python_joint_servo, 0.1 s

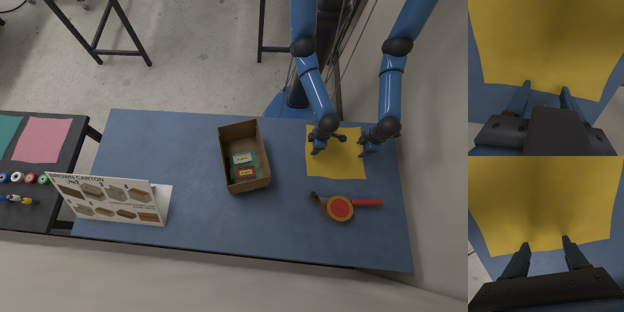R joints -23 19 60 0 -79 112, 506 -39 41, 1 0 -100, 100 1 1, 60. L joints -5 12 70 0 -82 -85, 504 180 40, 1 0 -100, -100 -1 -1, 58. Torso joints 827. Base. Camera 951 -317 1067, -34 -9 -94, -9 99 -6
right.servo_j([-0.395, 0.333, 1.050, -0.002, -1.374, 1.952])
right.gripper.move(0.060)
left.servo_j([-0.084, 0.217, 1.216, 0.001, -1.426, -1.475])
left.gripper.move(0.058)
torso.move(0.827)
base.move(0.000, 0.000, 0.000)

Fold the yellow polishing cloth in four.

right.servo_j([-0.395, 0.339, 1.030, -0.003, -1.361, 1.953])
left.servo_j([-0.085, 0.216, 1.206, 0.002, -1.415, -1.473])
